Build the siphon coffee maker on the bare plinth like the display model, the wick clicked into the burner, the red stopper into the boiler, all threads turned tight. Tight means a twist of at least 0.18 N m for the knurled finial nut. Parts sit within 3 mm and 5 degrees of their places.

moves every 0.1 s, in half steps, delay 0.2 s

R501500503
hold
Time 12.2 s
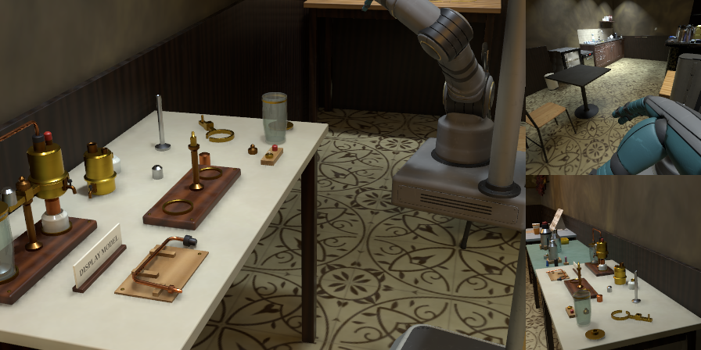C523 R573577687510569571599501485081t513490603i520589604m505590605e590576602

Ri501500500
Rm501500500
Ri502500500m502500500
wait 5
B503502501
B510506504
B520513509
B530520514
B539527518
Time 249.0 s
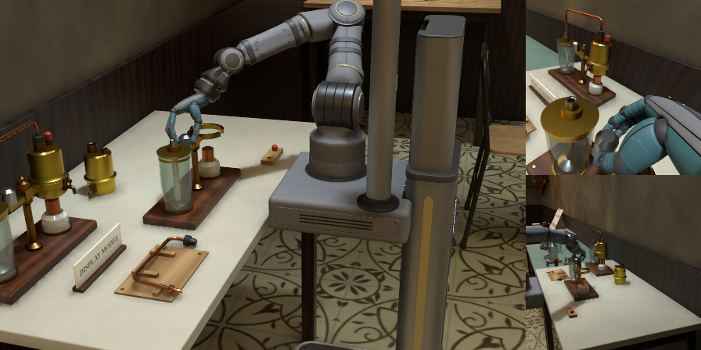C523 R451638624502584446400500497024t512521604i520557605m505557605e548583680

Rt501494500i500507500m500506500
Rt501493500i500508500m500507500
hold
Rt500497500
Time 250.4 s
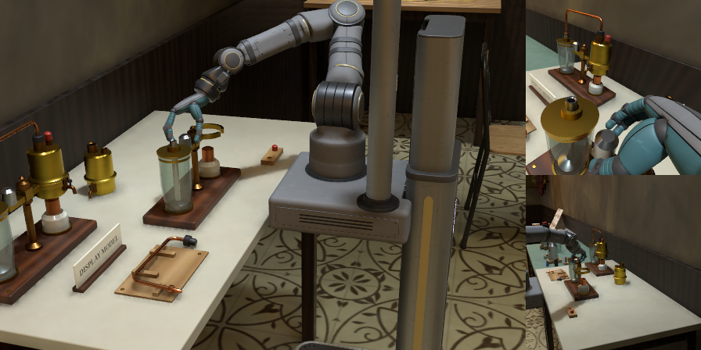C523 R451638624502584446400500497040t513513604i520565605m505566606e548583680

hold
R499486506
R500470513
R504452524
R510442534503502499500
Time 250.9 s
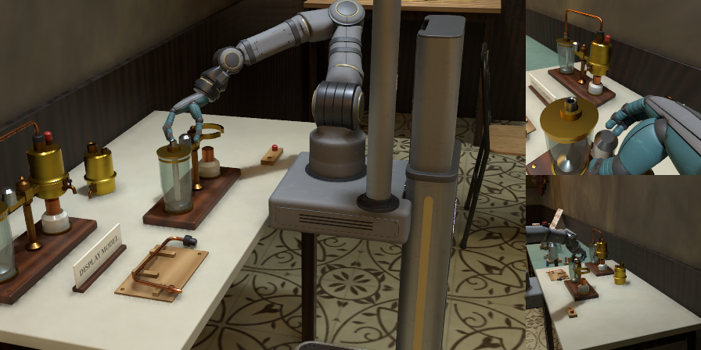C523 R450637625502584446400500497040t513513604i520565605m505566606e548583680

R529446559e554526504
R550456585505504498500e577540502
R569476608507504499500
R579494620509506500500
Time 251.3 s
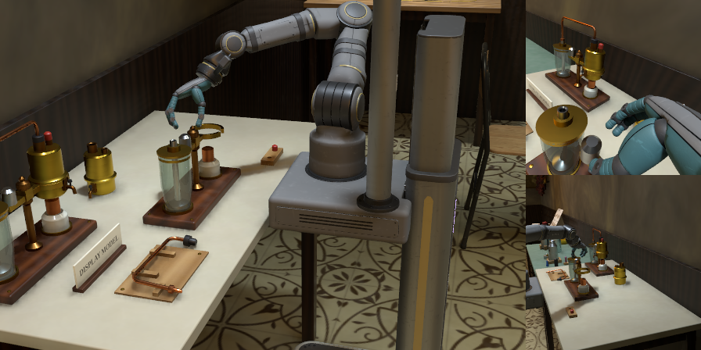C523 R453629631502585447400501498040t513513604i520565605m505566606e552584680

R584510624511506501500
R585522622512508499500
R585530622514508498500
R585536620514510498500
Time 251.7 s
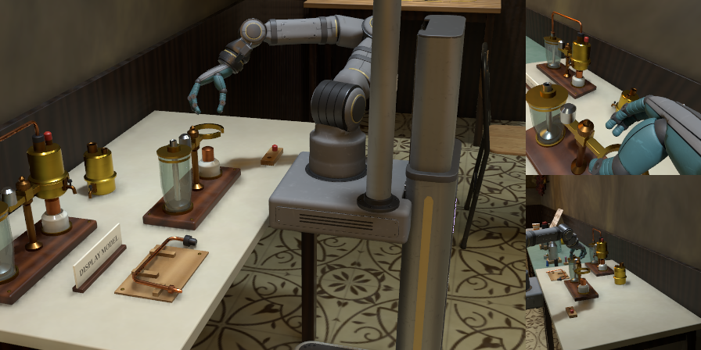C523 R466628652499588452400500502040t513513604i520565605m505566606e571595678

R584542620517510497500e568544462
R585548618519512498500
R582554614520514496500
R581558612522514495500
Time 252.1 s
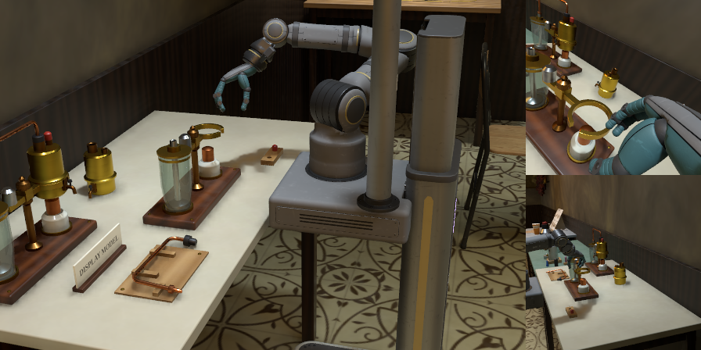C523 R478633669497591458400500507040t513513604i520565605m505566606e580601673

R578564608525516495500
R577570605528518494500e538520459
R572580598530520493500e536520460
R566586588533522492500
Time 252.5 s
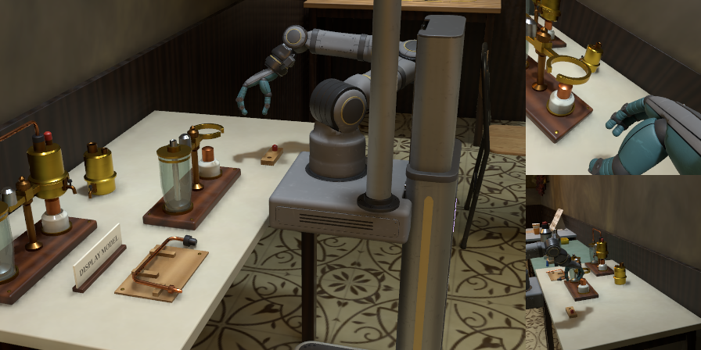C523 R491643687495595470401500515040t513513604i520565605m505566606e588606667

R553586569530520493500
R538578550526518493500
R522564529521514495500
R511550514514510494500
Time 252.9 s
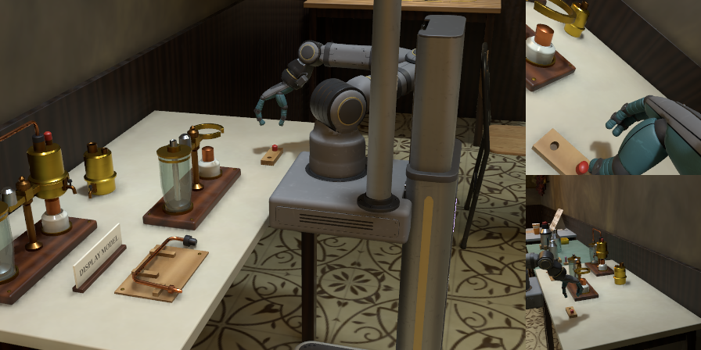C523 R502658702496599488404500527040t513513604i520565605m505566606e594609659

R503530504508506497500
hold
hold
hold
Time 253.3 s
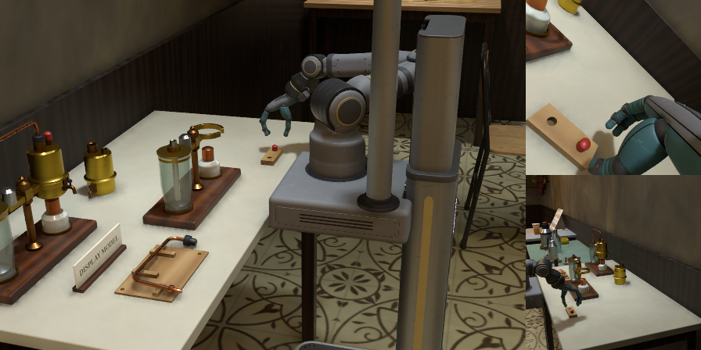C523 R504664704498600494405500532040t513513604i520565605m505566606e595608658

hold
R496512496501500498500t500501500i500499500m500499500
R493524492
R491536487e500508504
R491540487
R493538488
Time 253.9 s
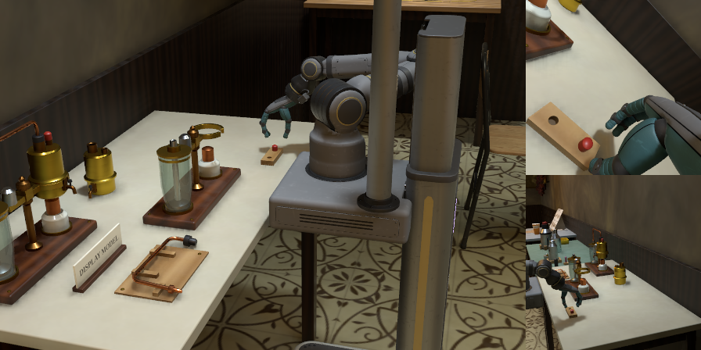C523 R503666703498600495405500532039t513514604i520565605m505565606e594607659

R494532490
R496522494
hold
hold
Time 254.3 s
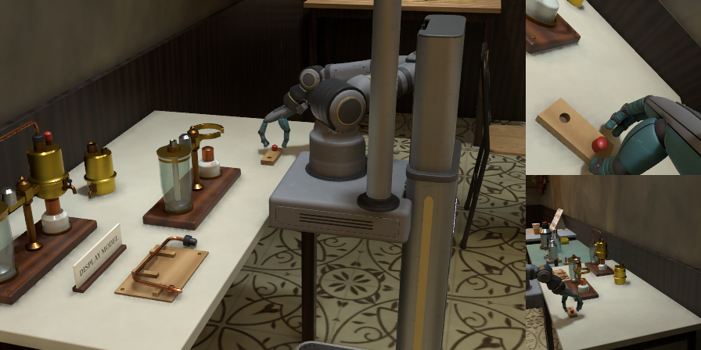C523 R502672702499600495405500532038t513514604i520565605m505565606e594609659

R498500499
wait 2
Rt500505500i500495500m500494500
hold
Ri500495500m500494500
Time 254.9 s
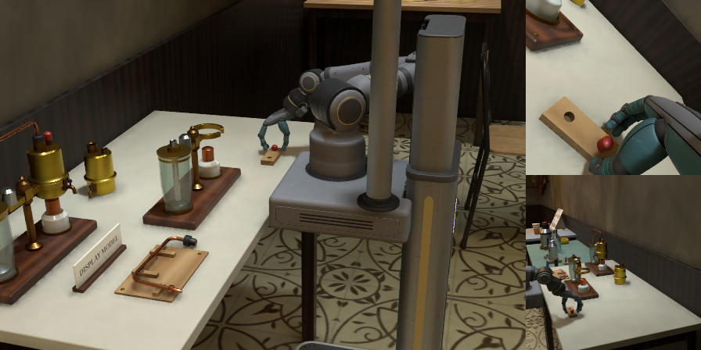C523 R502673701499600495405500532038t513514604i520565605m505565606e594609659

Rt500504500i500495500m500494500
Rt500503500i500495500m500499500
Rt500504500i500495500
Rt500504500i500495500
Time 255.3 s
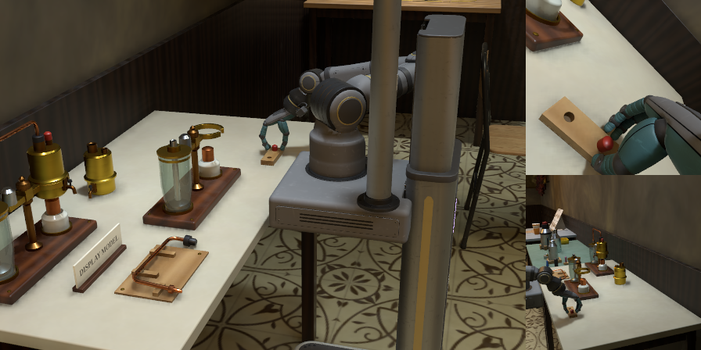C523 R502673701498600495405500532028t513518604i520559605m505559606e594609659

Rt500504500i500495500
Rt500504500i500494500
Rt500504500i500494500
Rt500504500
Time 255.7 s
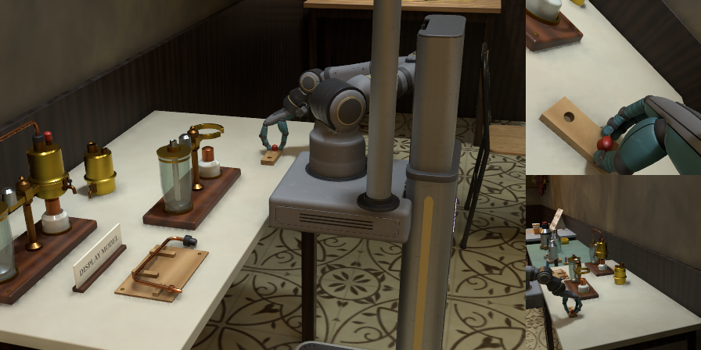C523 R502673701499600495405500532020t513523604i520552606m505559606e594609659

Rt500504500
Rt500503499i499497499m500496499
Rt501509497i499494498m500493498
Rt502515494i498491496m500490496
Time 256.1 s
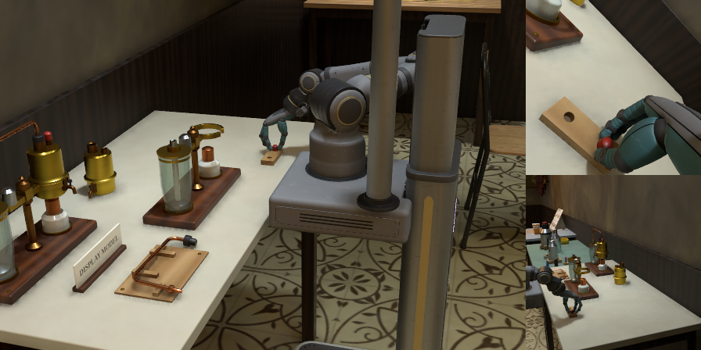C523 R502673701499600495405500532015t513526605i520549606m505559606e594609659

Rt502515494i498491496
R500494500t502514495i498490496m499489496
R500484500i498489496m499494498
R493472501502502501500t503512496i497488496
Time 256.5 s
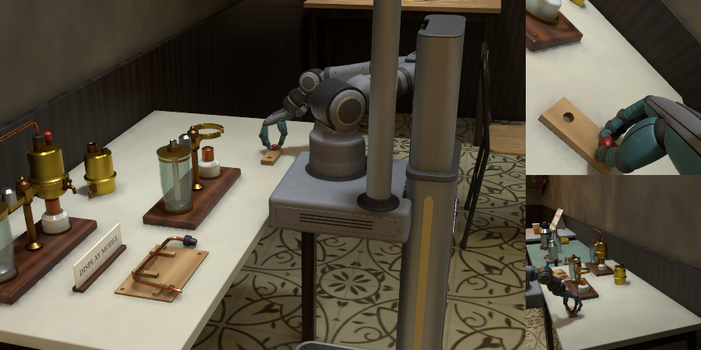C523 R502673701499600495405500532009t512529603i520548605m506555604e594609659

R487460500503506499500t503513496
R466450497501512498500m500496499
R437442491501518498500e468448529
R407438485500522500500
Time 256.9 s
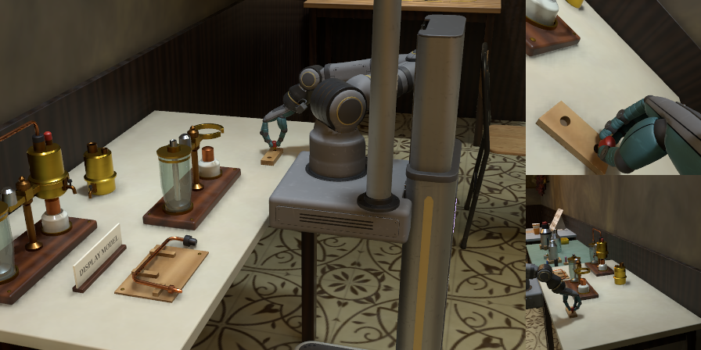C523 R502670701498600495406500533007t512530603i520547606m505552603e594607659

R384442478502526501500
R368446473502528501500
R360452467502528501500e383418560
R358456463501530503500e372430555
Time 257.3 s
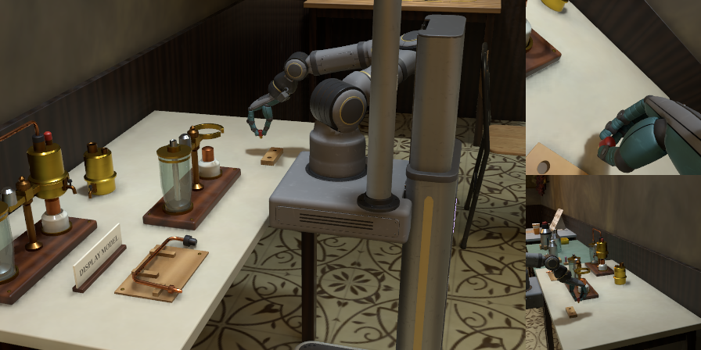C523 R490660699499600496410501543007t512530603i520547606m505552604e587598665

R359460459501530503500
R360464453501530503500
R362466450502530501500
R362468445500530500500
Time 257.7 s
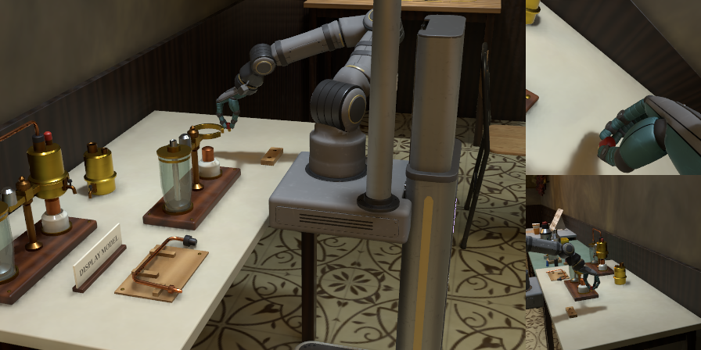C523 R469653694498600496417501556007t512530603i520547606m505552604e567585674

R364470441500530500500e348478505
R366472438499530502500t505514495i498488495e350490497
R368474433502532501500e349500485
R371476427502532501500e348506474
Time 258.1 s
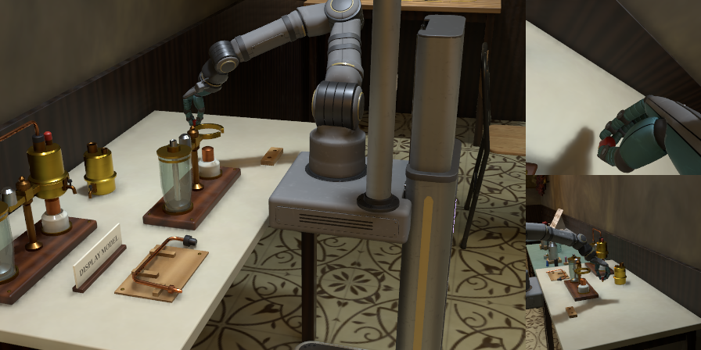C523 R444648684498600497429501571007t512530603i520547606m505552604e538578677

R374478420502532501500e348516460
R377480415502534501500e351524449
R381482407502536501500e354534434
R388486402502536501500e358542421
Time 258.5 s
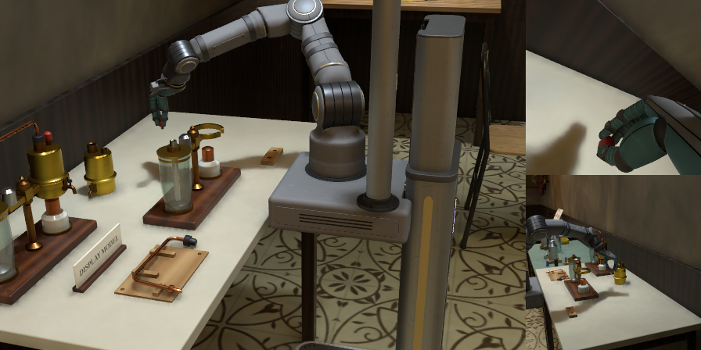C523 R426645675498600498441501581007t513530604i521547606m505552604e519579674

R395490397500538500500e366548405
R411496400500536500500e382552399
R429500409500536500500e401552398
R450506426502530501500e425548412
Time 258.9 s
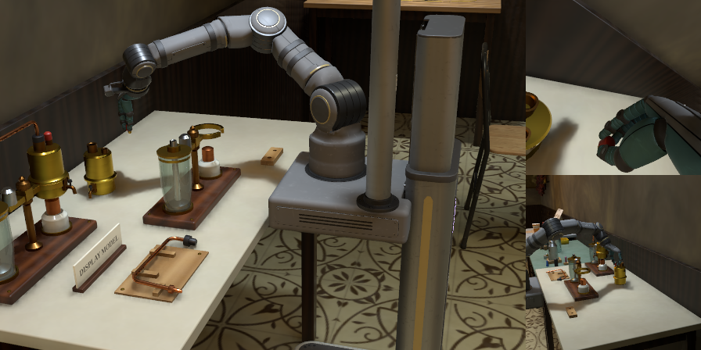C523 R406642658498600498461501592007t513530603i521547606m505552604e492587658

R469512449502526501500
R484512470502518501500
Rt504511497i497489496m500497499
Rt503508497i497491496m500498499
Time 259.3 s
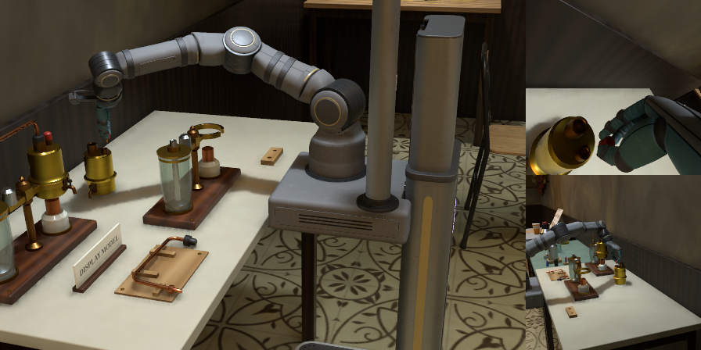C523 R398643647498600499477500597007t513530603i521547606m505552604e482594646

hold
Rt503509497
Rt501508498i499495499m500496499
Rt500506499i500498500
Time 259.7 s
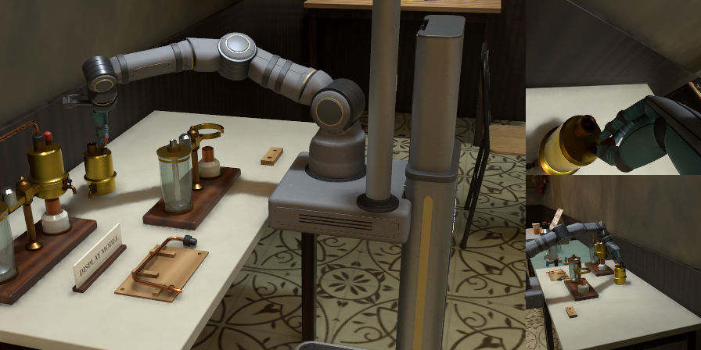C523 R397644646498600500480500598005t514530603i519543604m505552604e481595645

Rt499505499i500499500m500497499
Rt498504499m500498499
R501498503i500499500
hold
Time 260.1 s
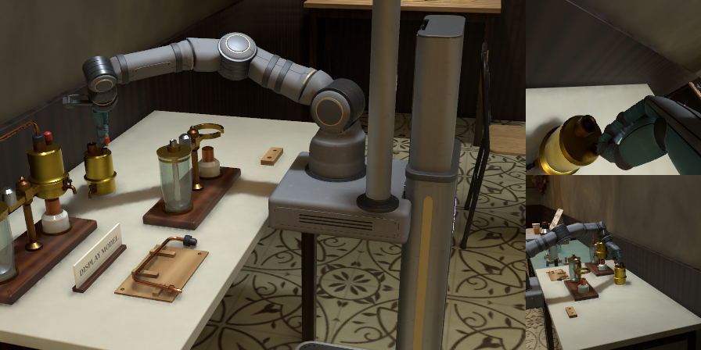C523 R397644646498600500480500598002t515532603i519541604m505552604e481595645

hold
R496500500
R492500498t500505499
R490502497
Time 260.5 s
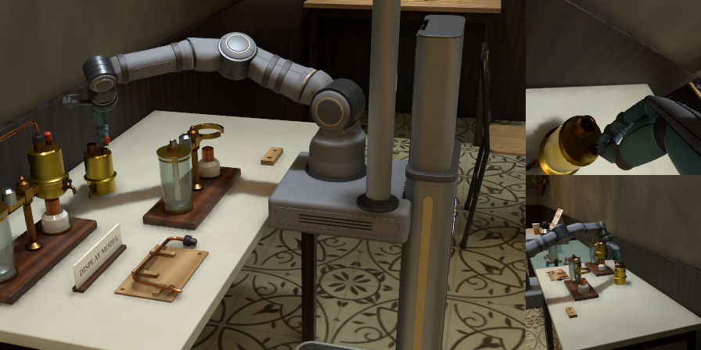C523 R397644646498600499480500598003t514532603i519541604m505553604e481595645

R491502496m500497499
hold
Rt500505498m500496499
R500502500
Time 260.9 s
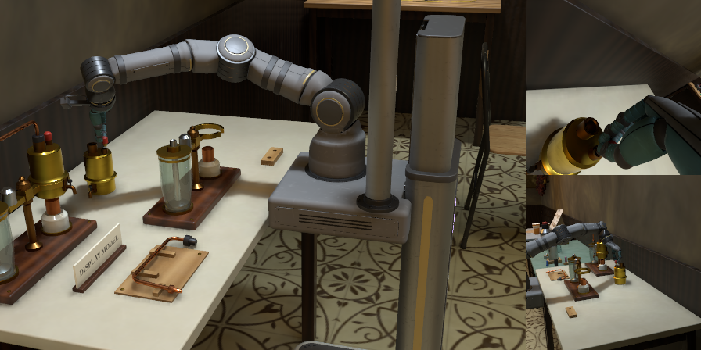C523 R396644645498600500480500598002t514532604i519541604m505553604e480596644

R501504503i500498499
hold
hold
hold
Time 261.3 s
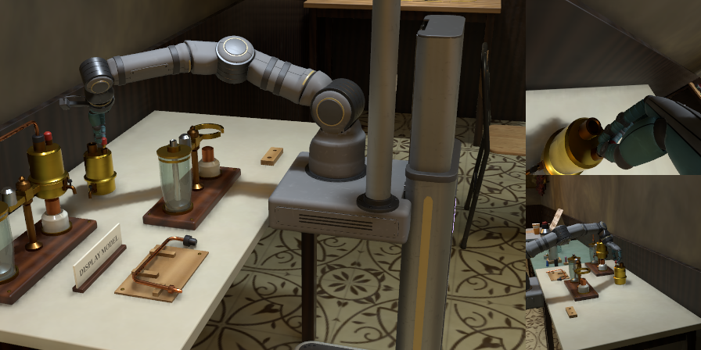C523 R396644645498600500480500598002t514532604i519541604m505552604e480596643

hold
R500500500
R499500497
R499502497
R501504498
R500508500
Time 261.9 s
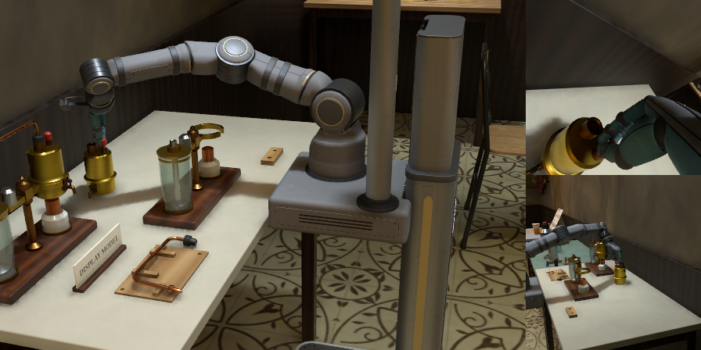C523 R396645645498600499480500598002t514532604i520541604m505552604e480597643

R501508503
hold
hold
hold
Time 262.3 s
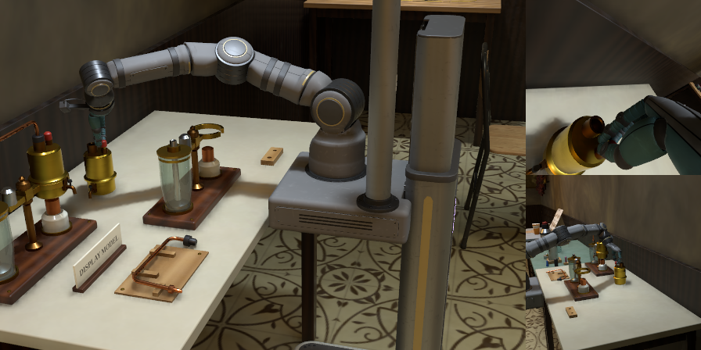C523 R396646645498600500480500598002t514532603i520541604m505552604e480597643

hold
hold
hold
hold
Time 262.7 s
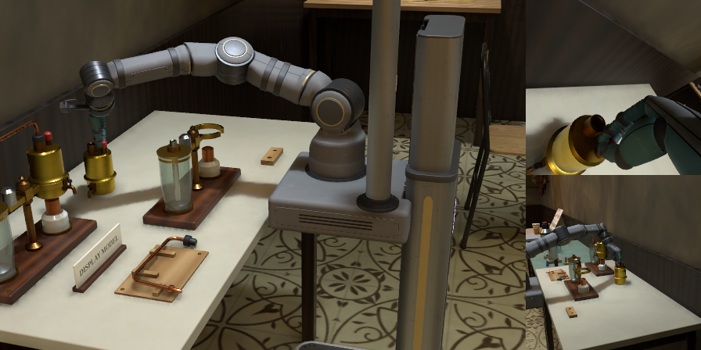C523 R396646645498600500480500598002t514532603i520541604m505552604e480597643

hold
hold
hold
hold
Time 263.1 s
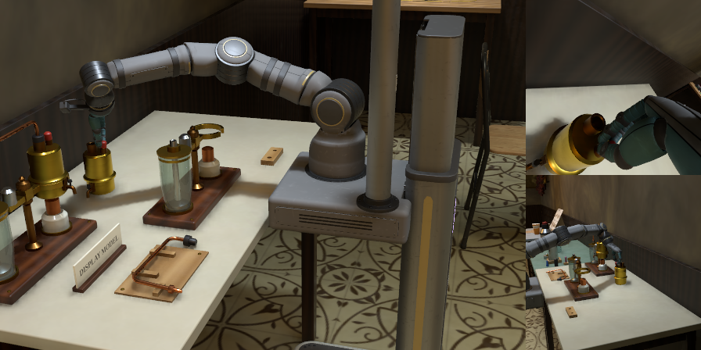C523 R396646645498600500480500598002t514532603i520541604m505552604e480597643

hold
hold
hold
hold
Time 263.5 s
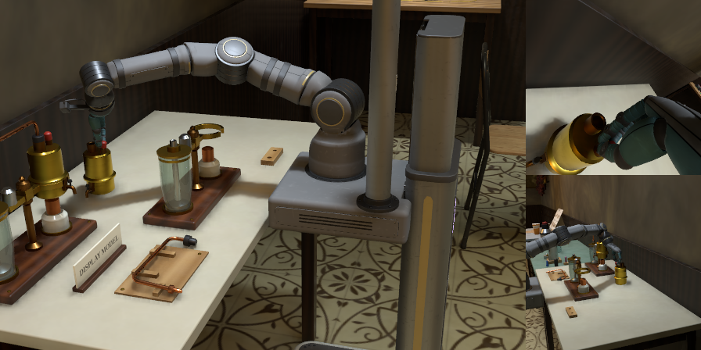C523 R396646645498600500480500598002t514532603i520541604m505552604e480597643

hold
Rt500502500i500499500m500498500
Rt500499500i500501500m500501500
hold
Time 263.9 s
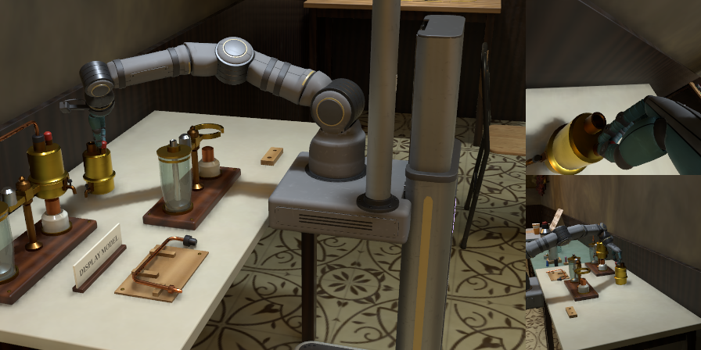C523 R396646645498600500480500598002t514532603i520541604m505552604e480597643

R500500500t500498500i500502500m500502500
Rt500498500i500503500m500502500
Rt500496500i500504500m500504500
Rt499491500i501515500m500509500
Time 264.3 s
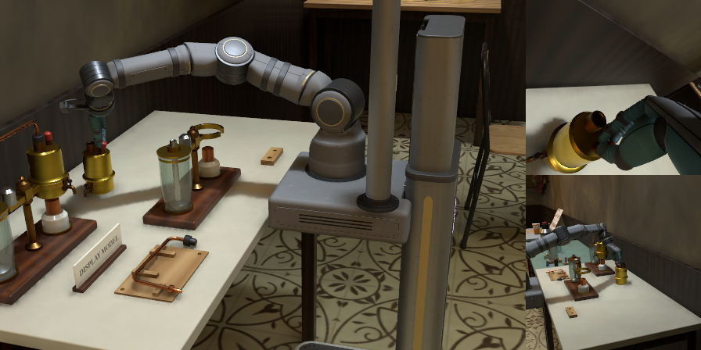C523 R396646645498600499480500598005t514530604i520542604m505554605e480597643

Rt499491500i501515501m500507500
Ri500513501m500503501
Rt499496501m500499501
Ri500504501
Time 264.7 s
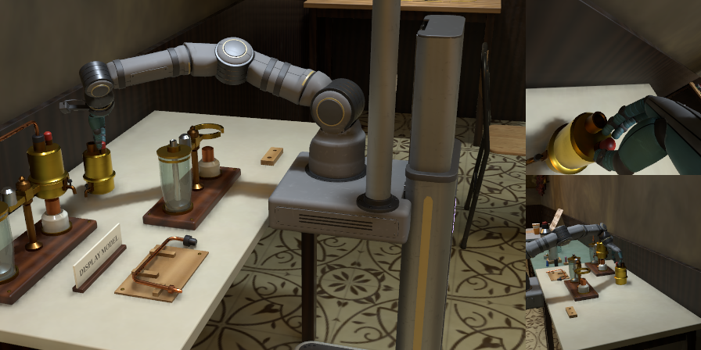C523 R395646645498600499480500598025t513522604i520556605m505562605e480597643

Ri500504501m500498500
Rt500499500
hold
R502494501
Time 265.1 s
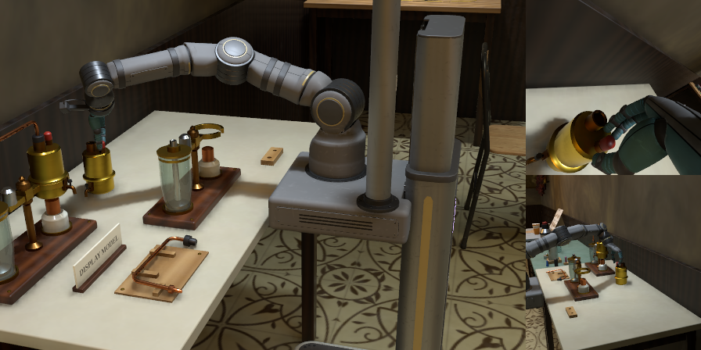C523 R396646645498600500480500598028t513519605i520560606m505560606e480597643

R502486501
R505478503499500497500
R512474504500500496500i500499500
R513480504
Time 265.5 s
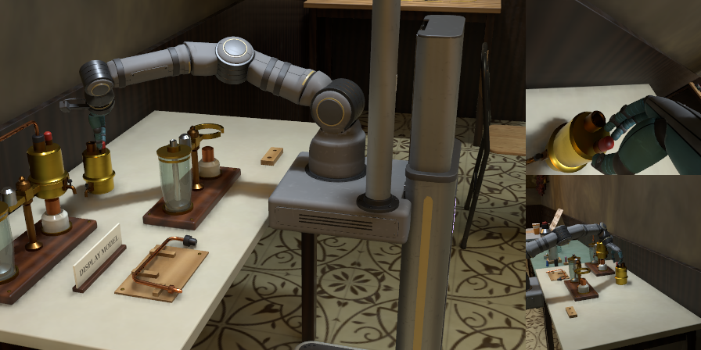C523 R396645645498600500480500598029t513519605i520561606m505560606e480597643

R510486503
hold
hold
hold
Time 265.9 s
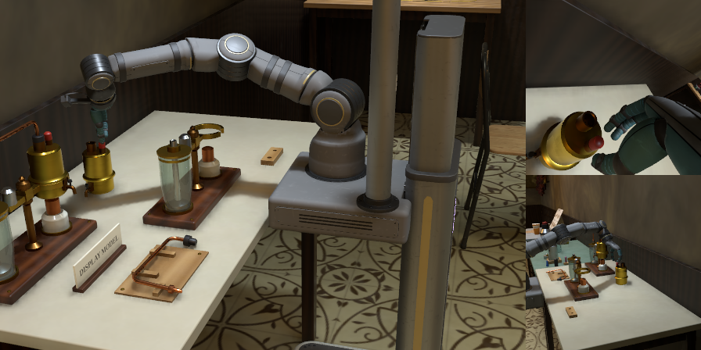C523 R397642645499600500480500598028t513519604i520560606m505559606e481595643

Rt500501500i500498500m500499500
R499500502500502500500t500505500i500493500m500494500
R499502502500506500500
R498504504500510500500t500505500i500493500m500494500
R498504504500514500500t500504500i500493500m500494500
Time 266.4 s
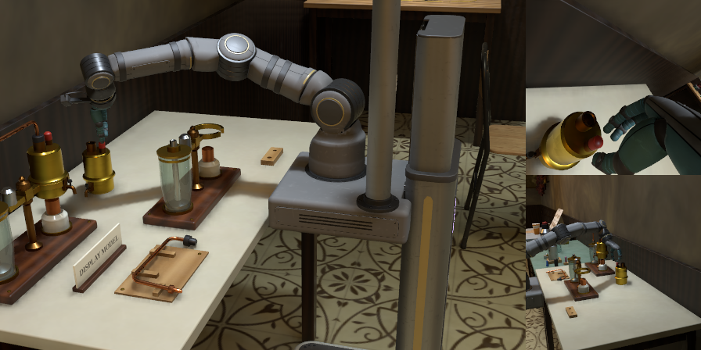C523 R397642645500600500481500598021t513522605i520555606m505555606e480595643

R496504504501516498500t500504500i500493500m500494500
R496504504501516498500t500504500i500495499
R496502504501514498500t500505500m500497499
R498502504500510500500t500505500
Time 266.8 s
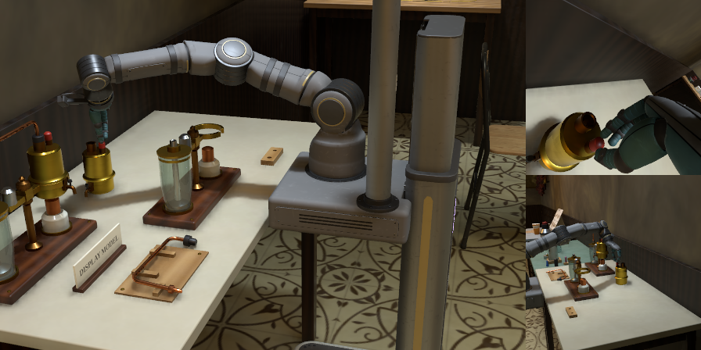C523 R397643646500600500488500599010t513526605i520549606m505549606e479597641

Rt500504499i500498500m500497499
R501500503500504500500t501514495i499493498m500492497
Rt500505498i500498499m500499499
Rt500498501i500502500m500502501
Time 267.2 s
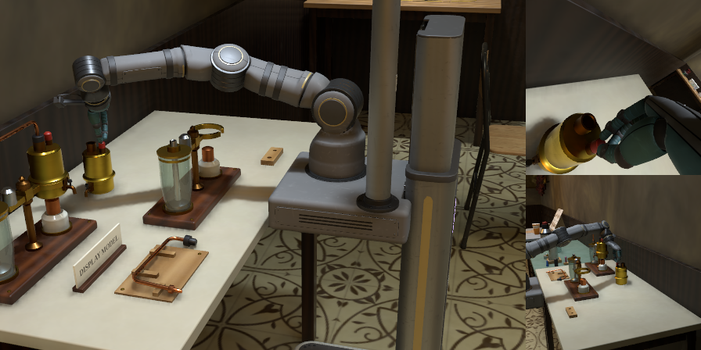C523 R396644646500600500493500600000t513533603i520545605m505545604e477600637

hold
hold
R499500502
R497502501499500502500
R497506501
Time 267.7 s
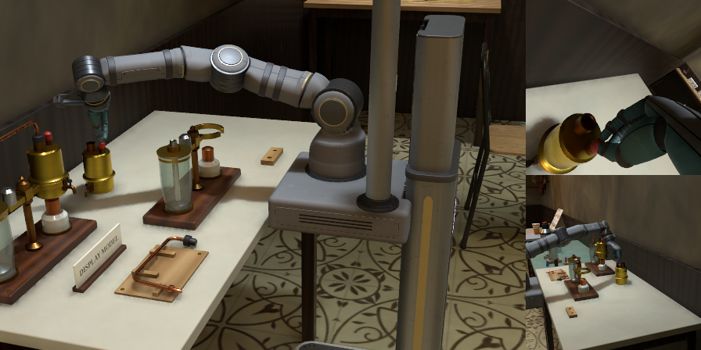C523 R396643646500600500494500600002t513532604i520547605m505547605e477600637

R500510500
R502514501
R500518500
R500520500
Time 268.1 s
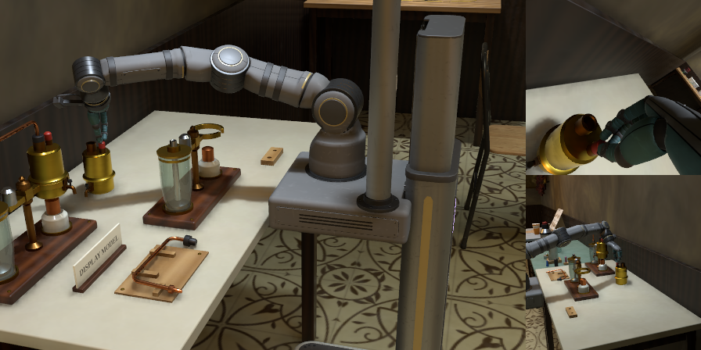C523 R396644646500600500494500600002t513532604i520547605m505547605e477600637

R498524499t499500500m501501501
R498524499
Rm501502502
R496524498t499501500
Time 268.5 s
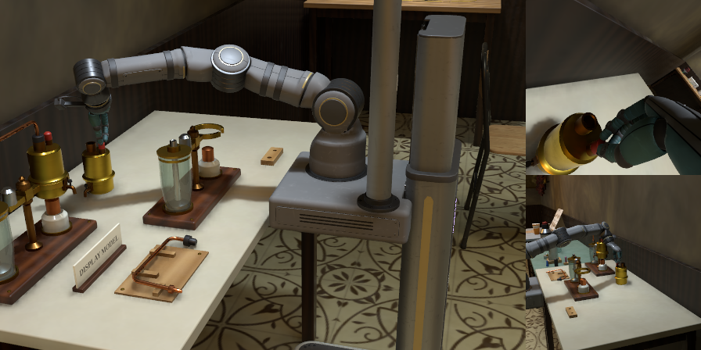C523 R396645646499600500494500600003t513531604i520547605m505546604e477600637

R496522498t500506498i500499499m500501501
R496516498t500507498i500498500m500500501
R496508498
R496498498
R498490499i499498499m500499500
R498490499
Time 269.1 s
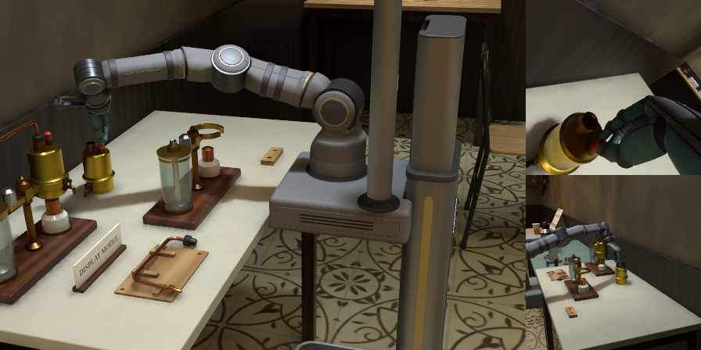C523 R396645646499600500494500600002t514532604i520546605m505547604e477600637

Rt500505498m500498499
Rt499496501i501502501m500501501
hold
hold
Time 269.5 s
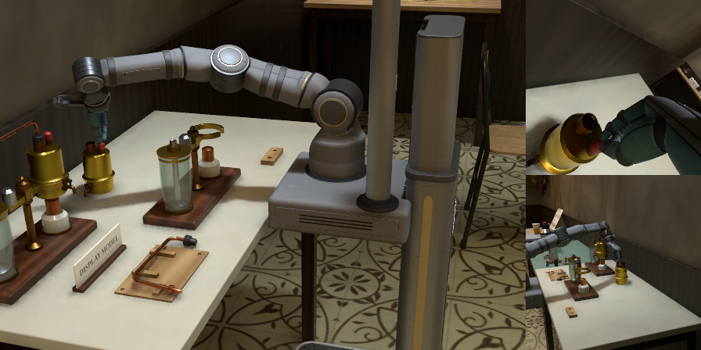C523 R396644646500600500494500600000t513536603i519545604m505546604e477600637

Rt500498501m500500501
Rt500493501i500506500m500506501
Rt500489500i500511500m500511500
hold
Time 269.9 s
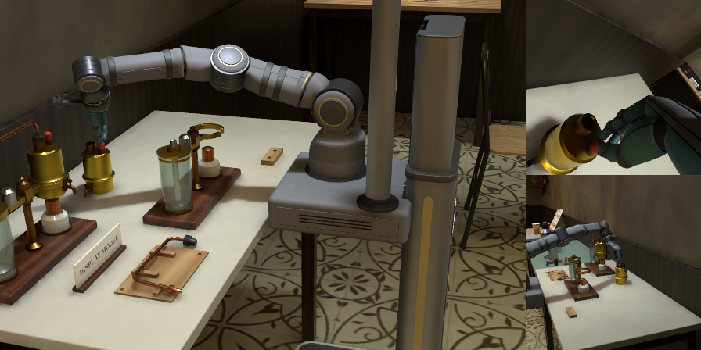C523 R396644646500600500494500600004t512531605i520548606m505548605e477600637

hold
Rm500502500
hold
R501502503
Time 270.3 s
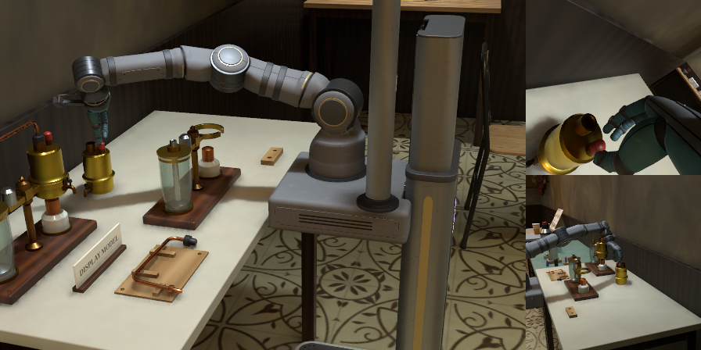C523 R396644646500600500494500600024t512521604i520558606m505558605e477600637

R499510502
R499516502
R500522500
R500518500
R502512501
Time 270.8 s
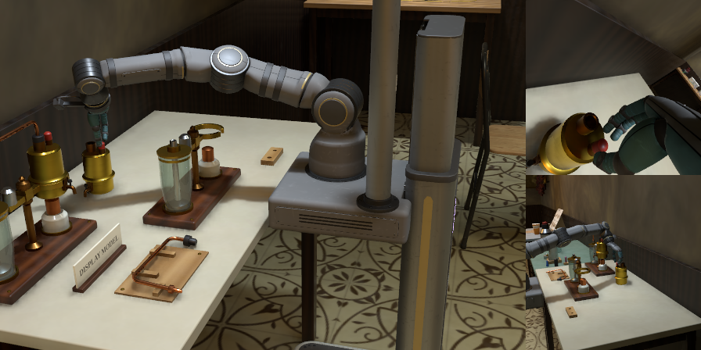C523 R396646646500600500494500600024t512521604i520558606m505558605e477600637

hold
hold
hold
Rt500503500i500496500m500497500
